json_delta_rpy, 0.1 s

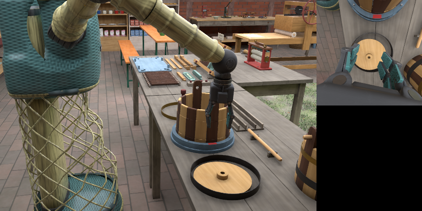R 668 -618 203, -1 1 -100, 98 -21 -1, 62. Base. Camera 329 -1619 666, 10 93 -36, 99 -11 1

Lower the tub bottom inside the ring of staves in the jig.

{"arm": {"position": {"x": 1.1, "y": -17.1, "z": -19.2}, "rotation": {"roll": -0.1, "pitch": 0.0, "yaw": 3.4}}}
